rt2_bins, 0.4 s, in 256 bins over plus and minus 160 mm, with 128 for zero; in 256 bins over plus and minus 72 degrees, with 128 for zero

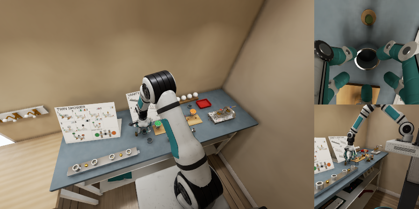R 564 99 60, 0 0 -100, 69 -72 0, 55, tips 0 -36 146, 34 -11 146, 21 29 146, -21 29 146, -34 -11 146. Base. Camera 20 163 910, 66 -21 -72, -30 -95 0

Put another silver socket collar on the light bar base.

0 127 130 116 128 128 128 166 128 128 128 128 128 128 128 128 128 128 128 128 128 128 128 128 128 128
